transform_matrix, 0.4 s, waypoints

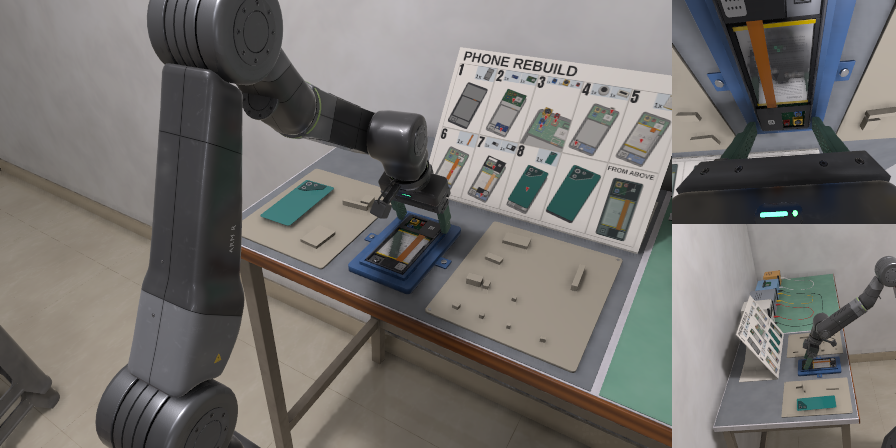R 626 -31 33, 41 0 -91, -1 100 0, 79. Base. Camera -126 -405 602, 65 50 -57, 58 -82 -6
matrix: -0.912 -0.006 0.410 0.626 -0.006 1.000 0.000 -0.031 -0.410 -0.002 -0.912 0.033; gripper: 0.079
base: 0.000 0.000 0.000

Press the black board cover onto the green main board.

matrix: -0.912 -0.007 0.410 0.626 -0.008 1.000 -0.001 -0.031 -0.410 -0.004 -0.912 0.037; gripper: 0.073
